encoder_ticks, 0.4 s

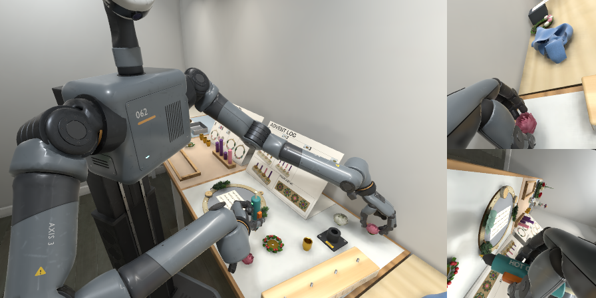R joints 24 44 -60 119 99 -35 -138, 367 104 144, 46 80 -40, -87 50 0, 33, tips 17 19 124, 26 69 125, 6 68 126, -13 41 61. L joints 41 25 -27 49 34 -45 11, 741 293 73, 0 0 -100, -100 7 0, 34, tips 17 -19 124, 26 -70 125, 6 -69 124, -13 -41 62. Torso joints 808. Base. Camera 514 -427 680, -39 79 -47, 90 43 -1
2323,2546,1361,3405,3173,1654,477,33,17,19,124,26,69,125,6,68,126,-13,41,61,2517,2338,1746,2602,2431,1540,2168,34,17,-19,124,26,-70,125,6,-69,124,-13,-41,62,808,0,0,2048

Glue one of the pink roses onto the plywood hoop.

2323,2546,1360,3406,3171,1655,478,18,17,28,123,25,63,124,6,64,124,-13,41,61,2513,2343,1749,2624,2427,1525,2175,18,18,-23,123,26,-69,124,6,-67,124,-13,-41,62,808,0,0,2048
